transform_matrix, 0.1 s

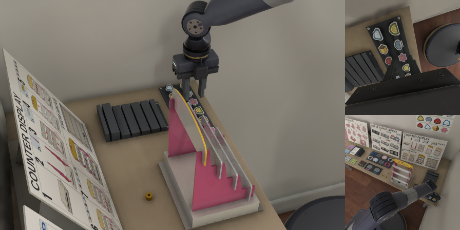R 576 -237 41, -1 0 -100, -99 -14 1, 32. Base. Camera 827 705 788, -15 -75 -65, -98 18 3
matrix: 0.144 -0.990 -0.007 0.576 -0.990 -0.144 -0.003 -0.237 0.002 0.007 -1.000 0.041; gripper: 0.032
base: 0.000 0.000 0.000

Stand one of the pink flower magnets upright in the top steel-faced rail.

matrix: 0.127 -0.992 -0.001 0.575 -0.992 -0.127 0.002 -0.237 -0.003 0.000 -1.000 0.029
